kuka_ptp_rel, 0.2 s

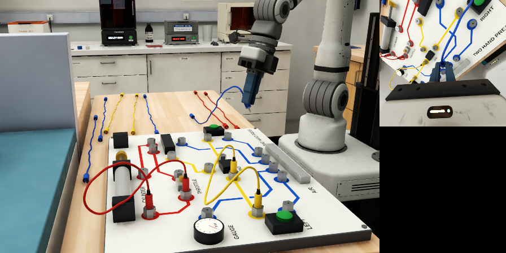R joints -32 -10 127 -2 47 81, 385 195 171, 26 13 -96, -71 -65 -29, 12. Torso joints 393. Base. Camera 701 1074 402, -18 -93 -31, -98 19 0

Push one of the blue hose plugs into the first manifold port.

PTP_REL {A1 -10.94, A2 2.16, A3 -3.01, A4 -11.54, A5 2.89, A6 10.96}
GRIP(0.4)
